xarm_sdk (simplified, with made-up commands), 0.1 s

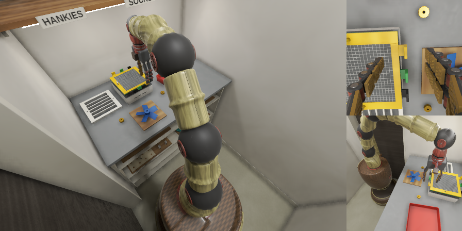R 681 -190 962, 1 0 -100, -100 -1 -1, 71. Base. Camera 34 140 1513, 45 -39 -80, -65 -76 0
arm.set_servo_cartesian([680.6, -189.7, 961.9, -179.5, 0.0, -89.5])
arm.set_gripper_position(458)
base.move(0.0, 0.0, 0.0)

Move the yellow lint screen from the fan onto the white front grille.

arm.set_servo_cartesian([678.3, -196.3, 962.0, -179.7, -0.4, -89.5])
base.move(-0.2, -0.1, 0.0)
